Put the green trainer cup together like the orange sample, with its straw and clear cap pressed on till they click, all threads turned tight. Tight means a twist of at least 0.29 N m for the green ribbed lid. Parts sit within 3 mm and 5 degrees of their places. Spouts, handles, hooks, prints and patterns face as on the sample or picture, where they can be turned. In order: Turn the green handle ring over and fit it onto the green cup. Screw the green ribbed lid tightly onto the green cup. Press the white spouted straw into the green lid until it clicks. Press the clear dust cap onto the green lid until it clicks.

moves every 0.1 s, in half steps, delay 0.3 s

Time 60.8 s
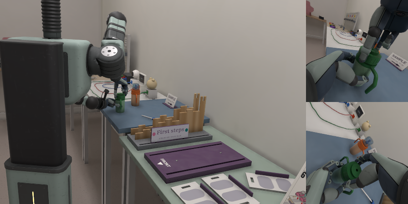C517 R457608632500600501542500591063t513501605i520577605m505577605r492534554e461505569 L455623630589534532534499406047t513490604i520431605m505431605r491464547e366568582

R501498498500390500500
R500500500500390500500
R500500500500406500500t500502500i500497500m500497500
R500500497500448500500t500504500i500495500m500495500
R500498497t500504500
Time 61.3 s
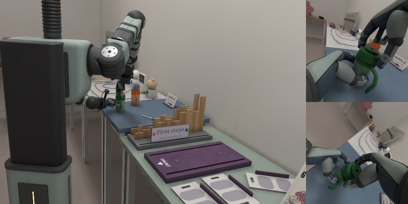C517 R457608632500600501446499584062t513502605i520577605m505577605r492534555e480507567 L455623630588534532534499406047t513490604i520431605m505431605r491464547e366568582

Rt500504500i500495500m500495500
Rt500504500i500495500m500495500
Rt500504500i500495500m500495500
Rt499500500i500495500m500500499
Rt500507500i499497500m500496499
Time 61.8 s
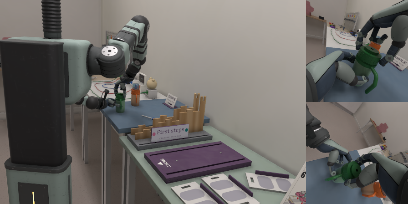C517 R457608632500600501428499570053t513506605i520571605m505571606r492534555e483509568 L455623630589534532534499406047t513491604i520431605m505431605r491464547e366567582

Rt501518498i499493499m500492498r500500498
R497500498501516498500t502528495i498488498m500487497
R497500498500558500500t502526495r500500497
R498498499500594500500t502527495i499486498m500485497
R498498499500608500500t502526495r500500498
R497498498501608498500r500500498
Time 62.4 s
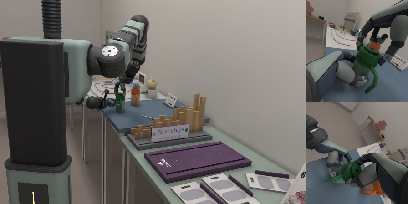C517 R457608632500600501436499577048t513509605i520569605m505570605r492534553e482509568 L455623630588534532534499406047t513490604i520430605m505431605r491464547e366567582

R497498498501608498500r500500498
R498500499502610501500
R498500499502610501500r500500498
R500498497500610500500
R500498497500610500500
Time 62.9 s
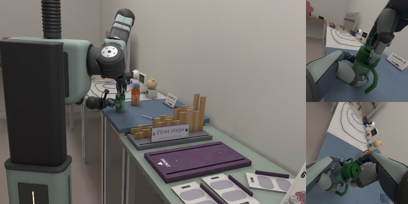C517 R457608632499600500538500593047t513509605i521568605m506569605r492534550e462504569 L455623630589534532534499406047t513490604i520431605m505431605r491464547e366568582

R501498498501606498500m499486497r500501498
R502500497501596498500
R501500496500588500500t502524496i498488499m499487498r500501499
R498498496500560500500t501511499i499495500m500494499
R498498496502526501500t499500500i500501500m501500500r500499501
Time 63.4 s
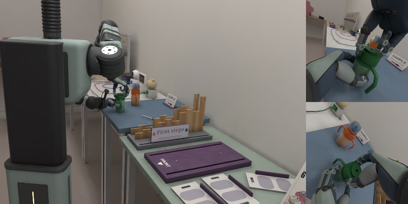C517 R457608632500600501596500528047t513509605i521568605m505569605r492534548e447516574 L455623630589534532534499406047t513490604i520431605m505431605r491464547e366567582

Rt500499500m501501500
R502498497500498500500t500499500
R502498497498474499500i500501500m500501500
R502500497498440499500t500499500i500502500m500502500e550446499
R501498498500418500500t500495500i500506500m500506500r500500501
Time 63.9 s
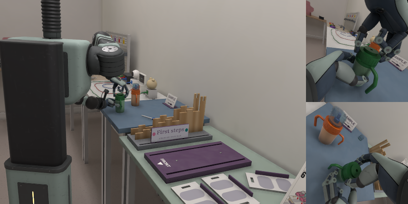C517 R457608632499600501600501493051t513506605i521570605m506571605r492534548e439529576 L455623630589534532534499406047t513490604i520430605m505431605r491464547e366567582

R500496497502404501500t499493500i500507500m500507500r500500504
R498498496502394501500m500504500r500499505
R498498496500390500500t500498500i499502500r500500505e578446478
R500498497500390500500t500501500r500500504
R500498497500390500500
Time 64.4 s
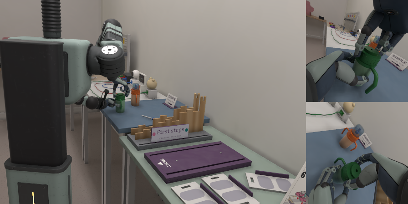C517 R457608632500600500583500556062t513501605i521576605m506577605r492534550e451515574 L455623630589534532534499406047t513491604i520431605m505431605r491464547e366567582

R501498498500392500500 Lt501470493m500515497
R501498498500390500500
R501500498500388500500
R500500500500388500500
R500500500500388500500
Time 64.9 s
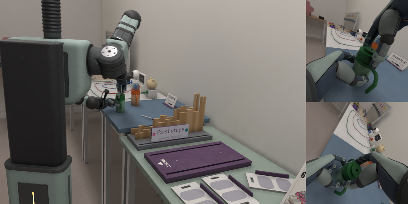C517 R457608632500600500496500600063t513501605i520577605m506577605r492533555e473504568 L455623630589534532534499406047t513490604i520430605m505431605r491464547e366567582

R500498500500388500500
R500498497500398500500t500501500i500498500m499498500
R498500496500440500500t500504500i500495500m499495500
R498500496
Rt500504500i500495500m500495500
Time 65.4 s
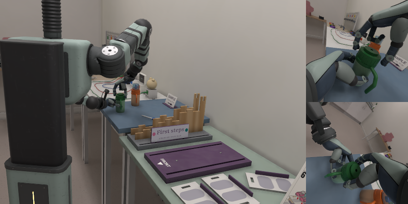C517 R457608632500600501412500547063t513501605i520577605m506577605r492533555e485513569 L455623630589534532534499406047t512490604i520430605m506431605r491464547e366567582

Rt500504500i500495500m500495500
Rt500504500i500495500m500495500 Lt503471493m499516496
R498498499500508500500t500504500i500495500m500495500
R498498499500538500500t500505500i500498500m500498499
R500498497500570500500t501515499i499493500m500493499r500501498
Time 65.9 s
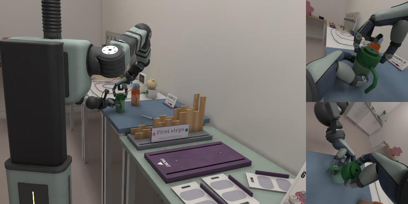C517 R457608632500600501405500532052t513506605i520570605m505570606r492533555e485518571 L455623630589534532534499406047t512490604i520431605m506431605r491464547e366567582

R500498497500582500500t502525496i499489499m500489497r500500497
R498498496500584500500t502526496i499487498m500488497e493468485
R497498498501584498500t502527495i499485498m500485497r500500498
R498498499503574500500r500500498
R498498499503544500500r500500498
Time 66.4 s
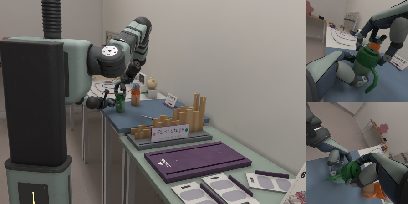C517 R457608632500600500439499579048t512509605i520569606m505569605r492534553e485509567 L455623630589534532534499406047t513490604i520431605m505431605r491464547e366568582

R498498499500516500500t503527495r500500498
hold
Rm500486496r500500498
R498498496500506500500
R497498498500528500500
